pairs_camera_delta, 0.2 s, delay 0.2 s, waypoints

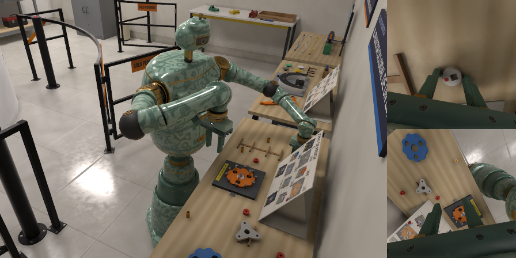R 75 62 1051, -3 84 54, -72 -39 57, 42. L 554 160 1547, -4 84 54, 71 40 -57, 46. Base. Camera 968, 4 -84 -54

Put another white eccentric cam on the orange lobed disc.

R: position x=+0 y=+0 z=+0 rotation rx=+0.6 ry=+0.6 rz=+0.2 | L: position x=+0 y=+1 z=+0 rotation rx=+0.2 ry=+0.7 rz=+0.2 grip=-46 | base forward=+0 left=+0 turn_left=+0.0
